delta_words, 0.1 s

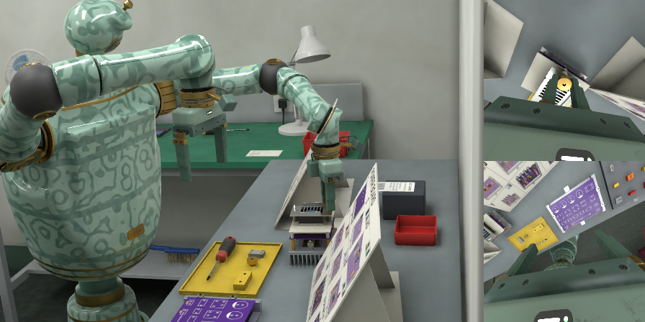R -107 409 1358, 0 100 0, -54 0 -84, 110. L 158 625 1672, 0 100 1, 17 1 -98, 24. Base. Camera 754, -2 29 96, 100 8 0

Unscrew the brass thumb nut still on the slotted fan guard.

R right 0 L down 1 ccw 31 close 24 B500500500
